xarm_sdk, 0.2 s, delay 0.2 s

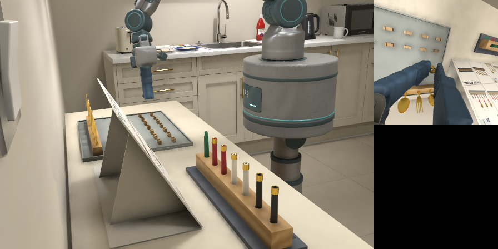R 547 11 166, 0 30 -95, 10 95 30, 12. Base. Camera 785 1216 444, -28 -91 -30, -95 30 -4
arm.set_servo_cartesian([547.3, 11.0, 165.8, 162.6, -1.8, 174.2])
arm.set_gripper_position(116)
base.move(0.0, 0.0, 0.0)

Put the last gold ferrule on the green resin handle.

arm.set_servo_cartesian([519.3, 110.3, 166.6, 162.0, -2.2, 174.1])
arm.set_gripper_position(0)
base.move(0.1, -0.2, 0.0)
